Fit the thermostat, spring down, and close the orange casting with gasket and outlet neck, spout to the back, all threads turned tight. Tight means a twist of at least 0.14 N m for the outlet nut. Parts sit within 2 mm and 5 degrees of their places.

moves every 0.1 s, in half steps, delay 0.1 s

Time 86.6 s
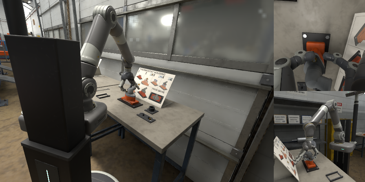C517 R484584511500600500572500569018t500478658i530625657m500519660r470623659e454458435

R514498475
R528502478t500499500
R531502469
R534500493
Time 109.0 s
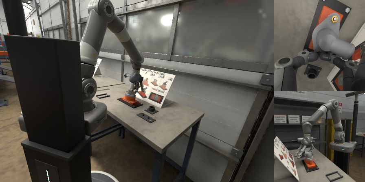C517 R502582489500600500546500589005t500484657i530618662m500513659r470615665e453455426

Rt500496501
Rt500498500
Rr500505496
Ri500502498r500505496
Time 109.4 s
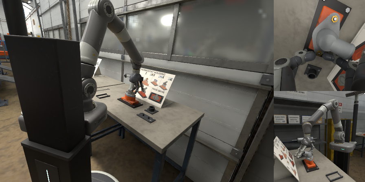C517 R502582489500600500546500589018t500478658i530623658m500519660r470617663e453455426

Rt500501500r500505496
R500498500r500505495
hold
Rr500504496
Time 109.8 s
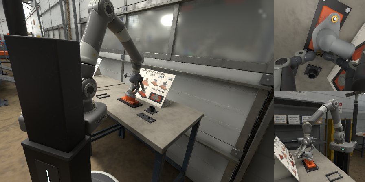C517 R502582489500600500546500589018t500478658i530623659m500519660r470622660e453455426

hold
hold
R500504500500502500500
R499506503498504501500r500505496
hold
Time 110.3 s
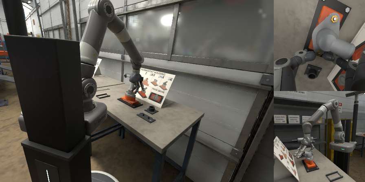C517 R502582489500600500547500588017t500479658i530623659m500519660r470622660e453455426

R500502500500502500500r500503497
R499500498
hold
Rt500504500i500502498m500496500
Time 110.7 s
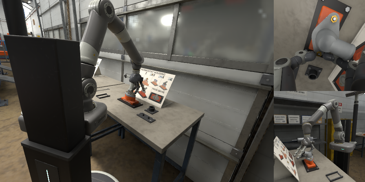C517 R502583489500600500548500588017t500479658i530623659m500519660r470625657e453455427

Rt500505500m500495500
Rm500495500
Rt500504500m500495500
Rt500503500m500495500
Rt500498500m500495500
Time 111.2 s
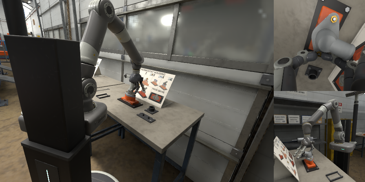C517 R502583489500600500548500588008t500483658i530622659m500514660r470625657e453455427

Rt500500499m500498499r500499501
Rt500502498i500500499m500496497r500495504
Ri500496503m500496497r500493506
Rt500503499i500495504m500495498r500493506
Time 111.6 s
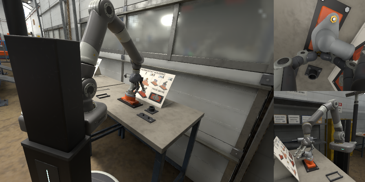C517 R502583490500600500548500588006t500483658i530620661m500512660r470622659e453455427

Ri500496503m500495498r500492506
Rt500504499i500497502r500492506
Ri500497502m500494497r500492506
R500502500500502500500i500498501r500492505
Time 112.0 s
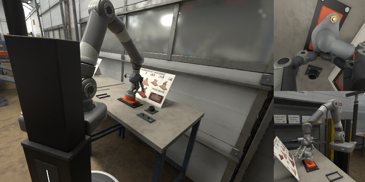C517 R502583490500600500548500588006t500483658i530610669m500512660r470613666e453455427

R500502500500512500500r500492505
R500502500500524500500i500501499r500492505
R500502500500530500500r500492505
R500502500500532500500r500492504
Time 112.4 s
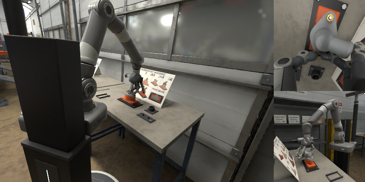C517 R502583489500600500558501581006t500483658i530603673m500513660r470604672e453455427

R500502500500532500500
R502502499500532500500
R500502500500532500500r500497501
R500502500500532500500
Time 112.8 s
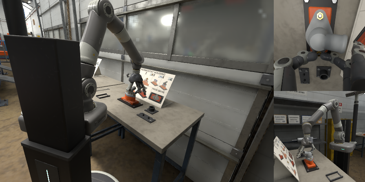C517 R502583489499600500576501565006t500483658i530603674m500512660r470597675e452455428

R502502499500530500500
R502502499499528498500
R500502500499518498500
hold
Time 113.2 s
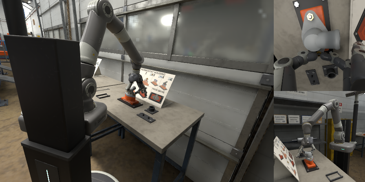C517 R502583489500600499588500548006t500483658i530603674m500512660r470595676e451455428

hold
Rt500503498i500504497m500496498
R502500499500496500500t500501499i500502499m500499499
R500502500500488500500t500499500i500501500m500501500
R502504499500480500500t500497500m500502500
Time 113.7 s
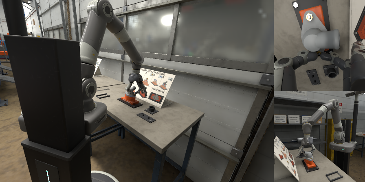C517 R502583489500600499588500548006t500483658i530602674m500512660r470595676e451455428

R507506495500476500500t500496500m500504500
R512508491500474500500t500495500i500499500m500505500
R514506486500476500500t500495500i500511493m500505500r500514493
R515502483501482502500i500514491r500520489
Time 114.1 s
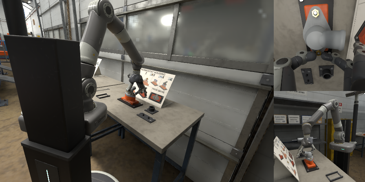C517 R503584488500600499578500562012t500480658i530602674m500516660r470595676e452455428

R508500488500490500500t500499500i500513491r500522486
Rt500501500i500508494r500515489
R498500501500500500500i500508493r500511491
Ri500508493
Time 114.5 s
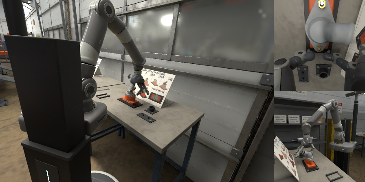C517 R505584486500600499572500569018t500477658i530616665m500519660r470617663e453455427

R503500501r500504496
R513500510i500503497r500502498
R517500521i500503497
R500500522r500501499
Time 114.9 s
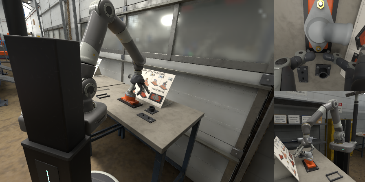C517 R506584487500600500572500569017t500478658i530619662m500519660r470623658e454456428

R479500519i500507494
R472498526
R475500534
R468504511t500504500
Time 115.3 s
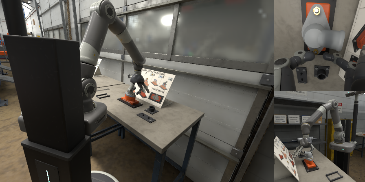C517 R504584490499600499572501569020t500475658i530622660m500519660r470624657e454456430

R464504473
R485498463
R516498474t500501500
R526504473
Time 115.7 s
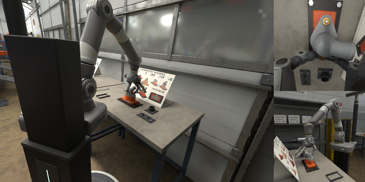C517 R498583489500600500572500569021t500479658i530625657m500523661r470624657e451454427

R522502470m500494499
R529498497m500495499
R538500532
R518504536m500500499
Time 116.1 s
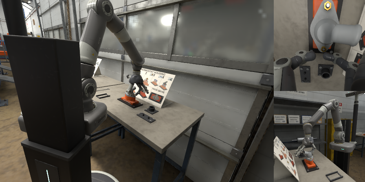C517 R504584485500600500572500569016t500479658i530625657m500519660r470624657e452455426

R486502525m500501500
R472496526
R473500534
R466504511
